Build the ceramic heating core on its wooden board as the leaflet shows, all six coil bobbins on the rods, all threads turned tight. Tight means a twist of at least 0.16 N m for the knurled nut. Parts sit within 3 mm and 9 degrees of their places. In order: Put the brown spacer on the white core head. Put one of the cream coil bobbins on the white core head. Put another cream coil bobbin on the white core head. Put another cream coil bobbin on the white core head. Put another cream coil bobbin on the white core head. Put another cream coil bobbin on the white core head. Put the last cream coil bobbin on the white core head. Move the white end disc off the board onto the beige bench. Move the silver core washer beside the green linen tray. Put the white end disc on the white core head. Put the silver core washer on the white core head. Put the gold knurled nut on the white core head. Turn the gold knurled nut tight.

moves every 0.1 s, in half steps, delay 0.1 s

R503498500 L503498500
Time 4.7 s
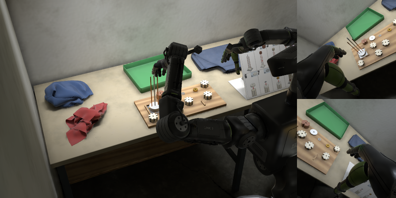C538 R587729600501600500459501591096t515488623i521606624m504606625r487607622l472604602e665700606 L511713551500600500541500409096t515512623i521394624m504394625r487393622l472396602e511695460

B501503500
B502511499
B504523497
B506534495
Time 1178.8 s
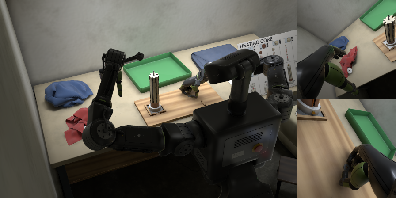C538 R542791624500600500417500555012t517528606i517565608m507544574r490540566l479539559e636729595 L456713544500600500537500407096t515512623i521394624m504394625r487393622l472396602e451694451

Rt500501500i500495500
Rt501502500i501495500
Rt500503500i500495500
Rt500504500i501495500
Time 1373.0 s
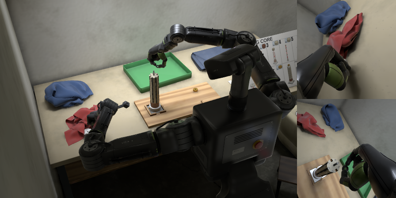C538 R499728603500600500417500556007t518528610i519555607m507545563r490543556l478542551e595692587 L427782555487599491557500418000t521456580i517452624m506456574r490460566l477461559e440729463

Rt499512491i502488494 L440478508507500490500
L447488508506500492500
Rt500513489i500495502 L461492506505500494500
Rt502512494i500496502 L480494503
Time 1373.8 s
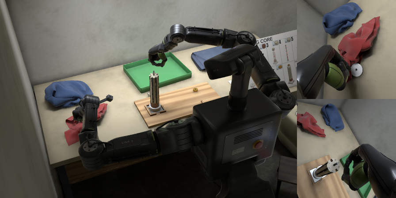C538 R499728603500600500417500556000t517537605i520547606m507545563r490543556l478542551e595692587 L414778558494600496557500418000t521456580i517452624m506456574r490460566l477461559e440729463

hold
Rt501506498i500497498m500501498r500501498l500501499
Rt501500500i500502501m500501497l500501498 L503500500
Rt501499500i500502501m500499501r500500501l500499501 L500512500
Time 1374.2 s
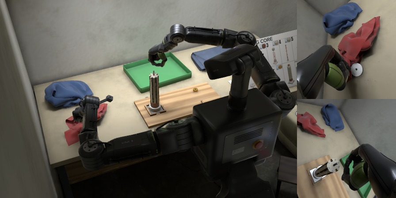C538 R499728603500600500417500556000t517537605i520547606m507546562r490543555l478542551e595692587 L413778557494600496557500418000t521456580i517452624m506456574r490460566l477461559e440729463

Rm500498504r500499503l501498503 L499526502
Rm500498505r500498504l501498504 L498534503
Rt501505498i501497498m500499504r500499504l501499503 L498534503
Rt501510495i501493495m500500502r500499501l501500501 L500526500
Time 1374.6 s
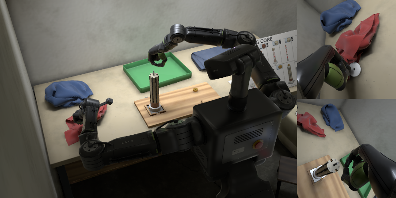C538 R499728603500600500417500556000t518536605i520549607m507544564r490542557l478541552e595692587 L413783558494600496557500418000t521456580i517452624m506456574r490460566l477461559e440730464

Rt501511495i501491494m500501499r500500499l500500499 L503516500
Rt500505498i500496498m500500497r500501497l500501498 L503512500
Rt500499500i499501500m500500497 L503510500
Rt500498500i499501500m500500499
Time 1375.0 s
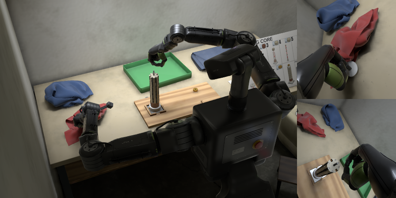C538 R499728603500600500417500556000t517538605i521548606m507544564r490542557l478541552e595692587 L413788558494600496557500418000t521456580i517453624m506456574r490460566l477461559e440732464

Rm500500501r500500501l501499501 L501502498
Rm500500503r500499502l501499502
Rt501504498i501497498m500500503r500499503 Li500498501
Rt501509496i501493496r500500501l500500501
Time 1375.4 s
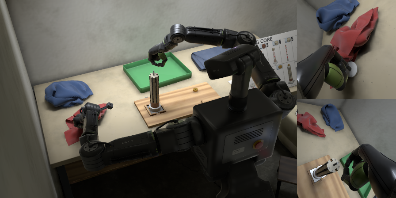C538 R499728603500600500417500556000t517536605i520550606m507544565r490542558l479541553e595692587 L412789558494600497557501418000t521456580i518454624m506456574r490460566l477461559e440732464

Rt502510495i502492495m500500499r499501499l500501499 Li499497501
Rt501506497i501495497m500500497r499501497l500501498
Rt500501500i499500500
Rt500498501i500502501m500501498r500501498l500501498 Li499497501
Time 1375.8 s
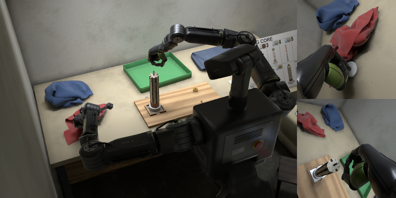C538 R499728603500600500417500556000t517538605i520549606m507544565r490543558l478541552e595692587 L412789558494600496557500418000t521456580i517453624m506456574r490460566l477461559e440732464

Rm500500501r500500501l500500501 L506498499
Rt500499500m500500502r500499502l501499502 L508500499i499496501
Rt501503499i501498499m500499504r500498503l501498503 L513500499
Rt501508496i501493496m500500502r500499502 L516500499
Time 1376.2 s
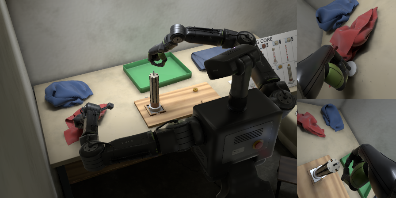C538 R499728603500600500417500556000t517536605i520551607m507544565r490542558l478541553e595692587 L413789558494600496557500418000t521456580i517452625m506456574r490460566l477461559e440732464

Rt502510495i502491494m500500499r500500499l500500499 L517500497
Rt501506497i500495497m500500497r500501497l500501498 L517500497i499496501
Rt500500499i499500500m500500497 L514500498
Rt500498501i500502501m500501498r500501498l500501498
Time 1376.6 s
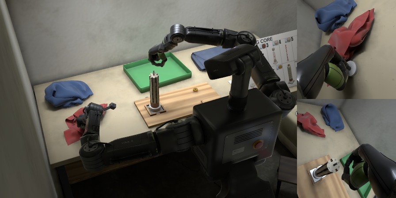C538 R499728603500600500417500556000t517538605i520549606m507544564r490542557l478541552e595692587 L416789558494600496557500418000t521456580i517452625m506456574r490460566l477461559e440732464

Rm500500501r500500501l501500500
Rt500499500m500500503r500500502l501499502
Rt501503498i501497498m500499504r500499503l501499503
Rt501507496i501493496m500500502 L507500498
Rt502510495i502491494m500500499r500500499l500501499 L512500497
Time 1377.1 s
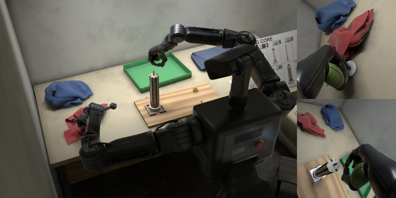C538 R499728603500600500417500556000t517537605i520550606m507544567r490542559l479540554e595692587 L416789558494600496557500418000t521456580i517452625m506456574r490460566l477461559e440732464

Rt501506497i500495497m500500497r500501497 L520500497
Rt500501500i499500500m500500497l500501498 L522500497
Rt500499501i499502501m500501498l500501498 L524500495
Rt500498501i499502501m500500501r500500501l501500500 L522500497
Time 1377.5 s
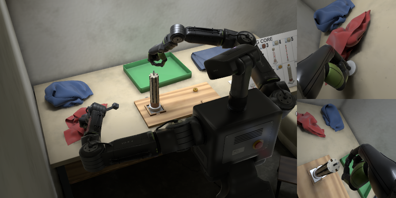C538 R499728603500600500417500556000t517538605i520549606m507544564r490543557l478541552e595692587 L420789558494600496557501418000t521456580i517451625m506456574r490460566l477461559e440731463

Rt500499500m500500502r500499502l501499502 L524502498
Rt501502499i501498499m500499503r500499503l501499503 L524502498
Rt501508496i501494496l500499502 L525502496
Rt502510495i502491494m500500499r500501499l500500499 L524502495
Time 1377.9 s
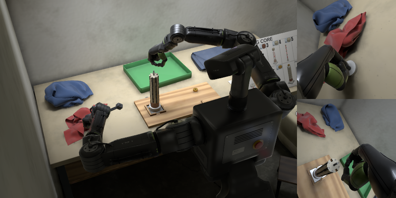C538 R499728603500600500417500556000t517537605i520550607m507544566r490542559l479541553e595692587 L424789557494600497557501418000t521456580i517451625m506456574r490460566l477461559e440731463

Rt501508496i501493495m500501498r500501498 L522502497
Rt501503499i501497499m500500497r500501497l500501498
Rt500498501i500502501m500500497l500501498
Rm500500499l500501499
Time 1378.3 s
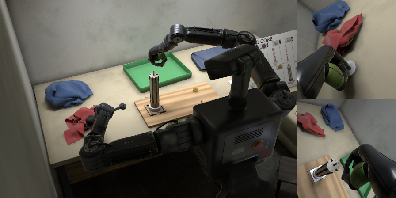C538 R499728603500600500417500556000t518538605i520549606m507544564r490543557l478541552e595692587 L427789557494600497557501418000t521456580i517451625m506456574r490460566l477461559e441731462

Rm500500502r500500501l501500501
Rt500502499i500498499m500500504r500499503l501499503 L504498498
Rt501507496i501493496l501499502 L504486498
Rt502510494i502491494m499500500r499500500l500499500 L503472500500504500500
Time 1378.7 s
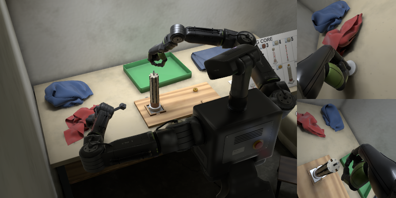C538 R499728603500600500417500556000t517537605i520551607m507544565r490542558l479541552e595692587 L427789557494600496557500418000t521456580i517451625m506456574r490460566l477461559e441731462

Rt501508496m500501498r499501498l500501498 L502462501500510500500i500498501
Rt501503499i501497499m500500497 L501464498501516498500i500499500
Rt500498501i500502501m500500497r500501498l500501498 L500474497502520497500i500501500
Rm500500499r500500499l500500499 L500482500502524497500
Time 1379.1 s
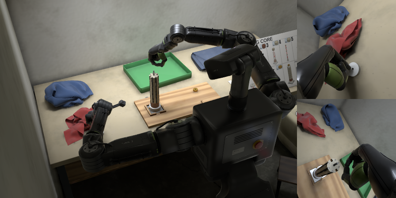C538 R499728603500600500417500556000t518538605i520549606m507545564r490543557l478541552e595692587 L428783557495600497551500414000t521456580i517450625m506456574r490460566l477461559e441729461

Rm500500502r500499501l500499501 L502486501502526497500
Rt500502499i500498499m500500504r500499503l501499503 L500486500502524497500
Rt501507496i501493496m500500503l501499502 L500484500501524498500
Rt502510494i502491494m499500500r500501500l501500500 L502484501501526498500
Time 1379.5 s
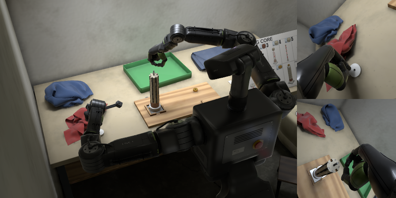C538 R499728603500600500417500556000t517537605i520550606m507544566r490542559l478541553e595692587 L427780557497600499533500406000t521456580i517452625m506456574r490460566l477461559e441727458

Rt501508496i501493495m500500497r500501498l500501498 L500486500501524496500
Rt501503499i501498499 L500488500501522496500
Rt500498501i500502501m500500497r500501498l500501498 L503490500500520497500
Rm500501500r500500499l501500500 L503492500501514498500
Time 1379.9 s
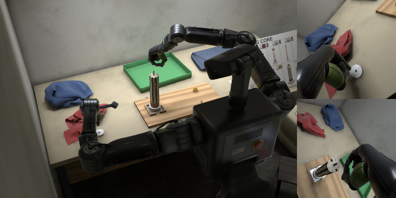C538 R499728603500600500417500556000t518538605i521549606m506544564r490543557l478541552e595692587 L427777557499600500516500401000t521456580i517452625m506456574r490460566l477461559e441727459

Rm500500502r500499501l501499501
Rt500502499i500498499m500499504r500499503l501499503
Rt501507496i501493496m500499503r500499502
Rt502510494i502491494m500501500r500501500l500501500
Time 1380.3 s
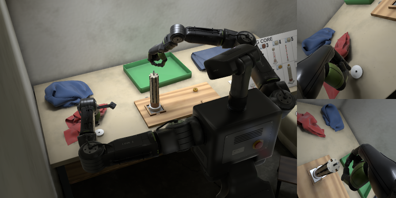C538 R499728603500600500417500556000t517537605i520550606m506544566r490542559l479541553e595692587 L427777558500600501511501401000t521456580i517452625m506456574r490460566l477461559e441727459

Rt501509495m500501498r500501498 Li500499500
Ri502493496m500501497l500501498 Lt500500511i499488503m500500506
Rt501508496r500500498 Lt498511532i500470505m499494526
Rr500500498l500500499 Lt495536543i504453502m499469545l501500500
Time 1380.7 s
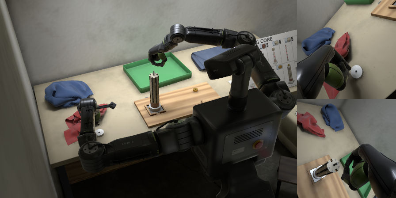C538 R499728603500600500417500556000t518538604i520549606m506545564r490543558l478542552e595692587 L427777558500600501512501401000t521456582i517450625m506456575r490460566l477461559e441727459

Ri502494495m500500499l500500499 Lt495554531i504457497m500444543
Lt496546513i506471496m501449525
Rt501507495 Lt499525500i503486496m501466507l501500500
Lt500509499i503492498m501485500
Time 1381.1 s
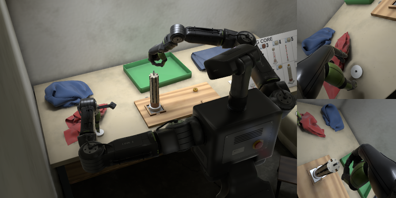C538 R499728603500600500417500556000t518538604i520549606m506545563r490543556l478542551e595692587 L427777558500600500512501401089t515507624i521401626m506404626r490460566l478461559e441727459

Ri502495496 Lt500504499
Rt501506496m500500499r500501499
Rt500501499i501500500m500501497r500501498l500501498
R508496499t500499500i500502501m500500498l500500499 Lt500492501i500510501m500508500
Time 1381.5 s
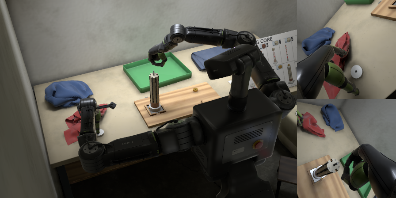C538 R499728603500600500417500556000t518538604i520549605m506545563r490543556l478542551e595692587 L427777558500600501512501401096t515512623i523395625m507395626r490460566l479461560e441727459

R522494497t499494501i499509502m500500502r500499502l500499501 Lt500488502i500514501m500511500
R544492495t499487502i498518503m500498508r500497507l501497506 L503500500t500485501i500513500m500511500
R569490494t499486503i497521502m500498512r500497510l501497509 Lt500488500i500510500m500511500
R590486492t500489502m500499509 L504500498t500490500i500504500m500512500
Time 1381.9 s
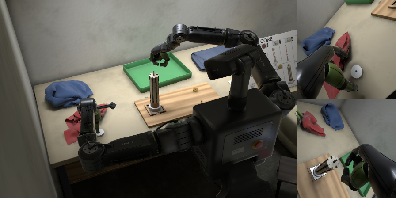C538 R503727603500600500417500556004t517532605i519557607m507545564r490542557l478541552e600692588 L427777558500600501512501401080t515501625i523408626m507404626r490460566l479461560e441727459

R601484490t500495501i499507500m500500506e592492510 L504500498t500495500i500505500m500506500
R604484490t500499500r500500502e595492502 Lt500496500i500504500m500505500
R604484490i500499500r500500502l500500501 L500500500t500499500i501500500m500501500
R605486488 L500500500t500489499i500504500m500506499r500500498l500500499
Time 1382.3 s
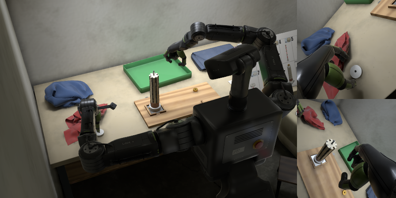C538 R526724601499600501417499556021t517522607i517572608m507543574r490540565l479539559e625691590 L427778557500600500512500401062t515491625i523415625m506414626r490460566l479461560e441728459

R605484488t500501500 L503500500t500499500i500501500m500501500r500500499l500499500
R605484488 L503500500t500489499i499507500m500506499r500500498l500499499
R604482490t500501500i500499500e591510477 L501500498t500504500i501500500m500499500r500500501l500500501
R604484490e590512472 L501500498i500499500
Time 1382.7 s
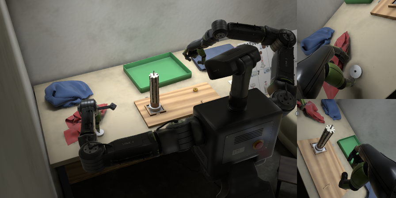C538 R546721599499600501417499556020t517523607i517571608m507543574r490540566l478539559e641693588 L427779558500600501512501401054t515486624i523417626m506418625r490460565l478461559e441728459

R605484488e589518466 L501500498
R604484490e584524463 L501500498
R604484490e580526459 L503500500
R604484490 L503500500
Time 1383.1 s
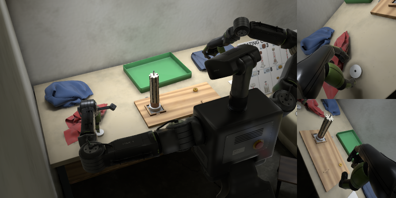C538 R568718597499600501417499556019t517523607i517570608m507543574r490540566l478539559e660697581 L427779557500600501512501401058t515489624i523417626m507417625r490460566l478461560e441728459

R604484490 L503500500
R604484490 L501502498
R604484490
R603484491 L501500498
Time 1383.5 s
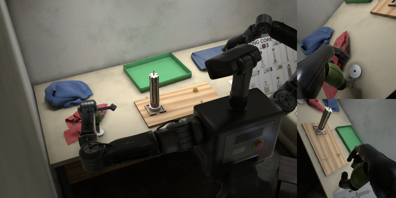C538 R591715594499600501417499556019t517523607i517570608m507543574r490540566l478539559e676704570 L427780558500600501512501401058t515489624i523417626m507417625r490460566l478461560e441728459

R599484490 L501500498
R586486491 L503502500
R565490496 L502502501
R541492498 L500502500
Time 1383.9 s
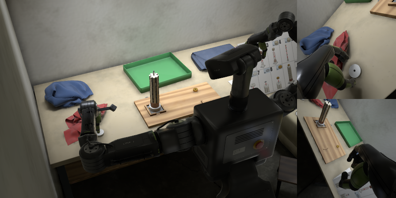C538 R612712592499600501417499556019t517523607i517570608m507543574r490540566l478539559e687712559 L427780557500600501512501401058t515489624i523417626m507417625r490460566l478461560e441728459

R518496499
R506498499
hold
hold
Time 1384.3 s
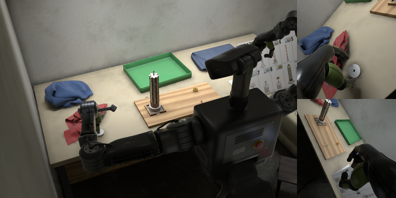C538 R617711592500600500417500556019t517523607i517570608m507543574r490540566l478539559e688714557 L427781557500600501512501401058t515489624i523417626m507417625r490460566l478461560e441728459

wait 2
L499498502
R499498502
hold
R500500500
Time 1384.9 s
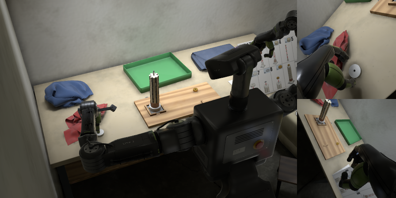C538 R617711592500600500417500556019t517523607i517570608m507543574r490540566l478539559e688713557 L427781558500600501512501401058t515489624i523417626m507417625r490460566l478461560e441728459

hold
hold
L500512500
L500528500
L500540500
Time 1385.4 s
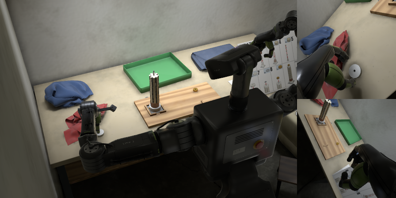C538 R617712592500600500417500556019t517523607i517570608m507543574r490540566l478539559e688713557 L427781558500600501512501401058t515489624i523417626m507417625r490460566l478461560e441728459

L498540499
L500534500
L500522500
L500512500
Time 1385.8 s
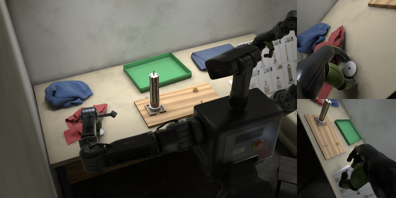C538 R617712592500600500417500556019t517523607i517570608m507543574r490540566l478539559e688713557 L426791558500600501511501401058t515489624i523417626m507417625r490460566l478461560e441730460

hold
hold
L501500498t500497500i500502500m500502500
L501498498t500494500i500505500m500505500
hold
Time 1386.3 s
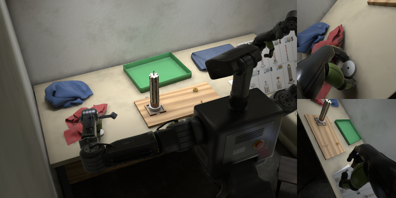C538 R617712592500600500417500556019t517523607i517570608m507543574r490540566l478539559e688713557 L426791557500600500512500401057t515489624i523417626m506418625r490460566l478461560e441730460

Lt500495500i500505500m500505500
Lt500496500i500505500m500505500
Lt500496500i500505500m500505500
Lt500496500i500505500m500505500
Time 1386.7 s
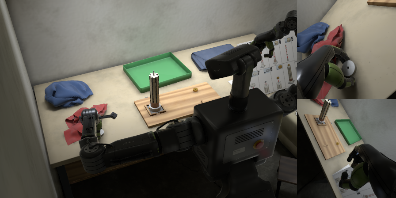C538 R617712592500600500417500556019t517523607i517570608m507543574r490540566l478539559e688713557 L426791557500600500512500401047t515484624i523423626m506423625r490460566l478461560e441730460

L500496500t500496500i500505500m500505500
L502484501t500501500i500503500m499500500
L503466502t500488498i500506498m500505498r500500499l501500499
L514444508t502474494i499511497m500510496r500500497l501500497
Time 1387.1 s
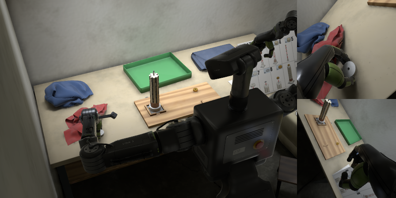C538 R617712592500600500417500556019t517523607i517570608m507543574r490540566l478539559e688713557 L427789558500600500512501401042t515484624i524427626m506427625r490460566l478461560e441729460

L527428517t503464490i498516496m500515495
L542418528t503467490r500500497
L556416536t503470491r500500497l501499497
L563418539t502477494i499514497m499512497e493502544
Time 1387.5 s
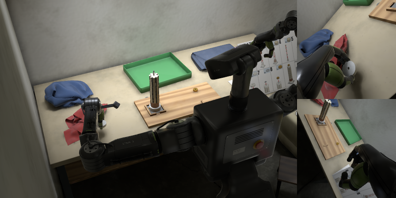C538 R617712592500600500417500556019t517523607i517570608m507543574r490540566l478539559e688713557 L432776561500600501512501401038t515480624i524427625m506428625r490460563l479461557e440729462

L566422541t502474493i499516497m499514496r500500497e493502557
L567426544t502471491i498517496m500515495r500500497l500500498e494504565
L568428542t503467489i498518495m500516494l500500498e497502572
L570428544t502470491i498517496m500515495r500499497l500500498e501496580
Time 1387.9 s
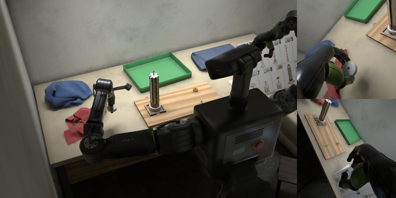C538 R617712592500600500417500556019t517523607i517570608m507543574r490540566l478539559e688714557 L448758571500600501512501401038t515480624i524427626m506428625r490460559l479460554e439730477

L571428545t502477494i499513497m500512496l500499498e505490585
L571430545i498513497
L573432543t502476494r500499499
L573430543m499511497l500499499
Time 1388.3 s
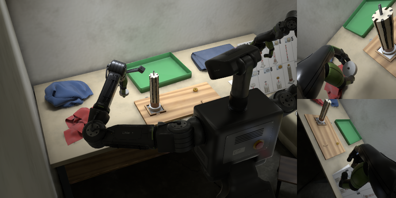C538 R617712592500600500417500556019t517523607i517570608m507543574r490540566l478539559e688714557 L463742581500600500511500401038t516481624i524427625m507428625r490459557l479459552e441727496

L573432543r499499499
L572438540
L566444536
L554456527
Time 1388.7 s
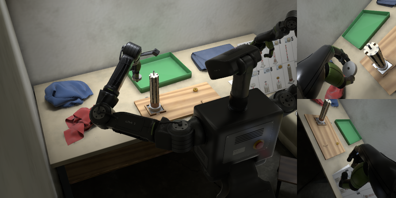C538 R617712592500600500417500556019t517523607i517570608m507543574r490540566l478539559e688714557 L479729591500600500511500401038t516481624i524427625m506428625r490458556l478458551e447720513

L538472516
L519486504
hold
L500498497
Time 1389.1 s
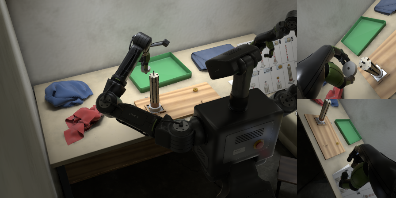C538 R617712592500600500417500556019t517523607i517570608m507543574r490540566l478539559e688714557 L486724594499600500512500401038t516481624i524427625m506428625r490458556l478458551e450717518

hold
hold
hold
L498498496
hold
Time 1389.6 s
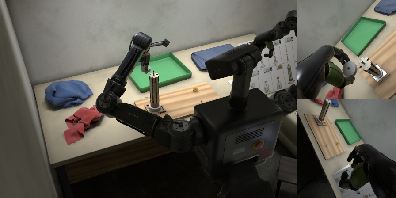C538 R617712592500600500417500556019t517523607i517570608m507543574r490540566l478539559e688714557 L486724594499600500511500401038t516481624i524427625m506428625r490458556l478458551e450717518

hold
hold
L516500505
L533502512499500502500
L542502514
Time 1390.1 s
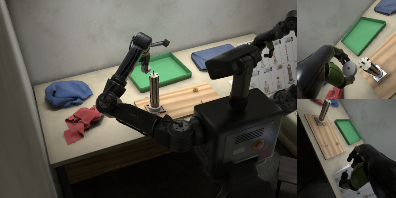C538 R617712592500600500417500556019t517523607i517570608m507543574r490540566l478539559e688714557 L488724595499600500511500401038t516481624i524427625m506428625r490458556l478458551e452717521

L539502511
L525508506e509496511
L512514501
L502516497
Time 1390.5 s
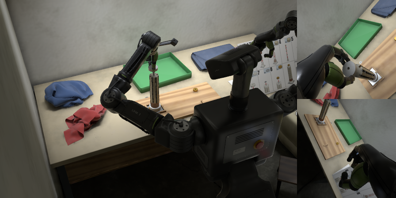C538 R617712592500600500417500556019t517523607i517570608m507543574r490540566l478539559e688714557 L495726598498600500511500401038t516481624i524427625m506428625r490458556l478458551e454716524

L498516496
L497518498
L500520497
L500522497
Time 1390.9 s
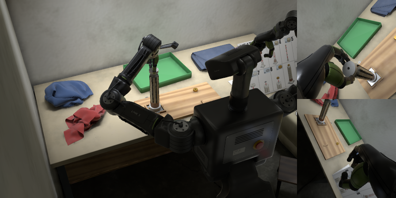C538 R617712592500600500417500556019t517523607i517570608m507543574r490540566l478539559e688714557 L495730598499600500511500401038t516481624i524427625m506428625r490458556l478458551e453719523

L500520497
L500512497
hold
hold
